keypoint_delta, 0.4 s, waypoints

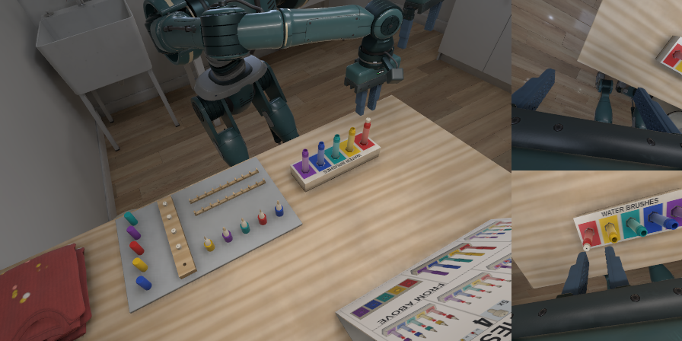R 209 469 580, 0 100 -1, -91 0 -42, 24. L 374 396 768, 0 100 0, -78 0 -62, 110. Base. Camera 640, -11 75 65, 99 14 0

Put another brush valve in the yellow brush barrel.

R371514429500500496498500502 L499500500501499500501499500 B500500500
